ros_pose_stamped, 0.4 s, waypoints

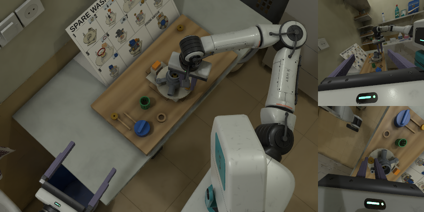R 380 -308 139, 0 0 -100, 96 27 0, 24. L 432 107 329, 7 -100 -7, -99 -6 -9, 128. Camera 90 216 1493, 22 -28 -93, -81 -58 -2
right_pose: {position: {x: 0.3798, y: -0.3080, z: 0.1391}, orientation: {x: 0.604, y: 0.797, z: 0.000, w: 0.001}}
right_gripper: {position: 0.0238}
left_pose: {position: {x: 0.4316, y: 0.1073, z: 0.3285}, orientation: {x: 0.510, y: -0.524, z: 0.520, w: 0.441}}
left_gripper: {position: 0.1280}

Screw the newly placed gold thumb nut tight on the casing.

right_pose: {position: {x: 0.3804, y: -0.3071, z: 0.1392}, orientation: {x: 0.889, y: 0.457, z: 0.003, w: 0.000}}
right_gripper: {position: 0.0000}
left_pose: {position: {x: 0.4319, y: 0.1076, z: 0.3284}, orientation: {x: 0.510, y: -0.524, z: 0.520, w: 0.442}}
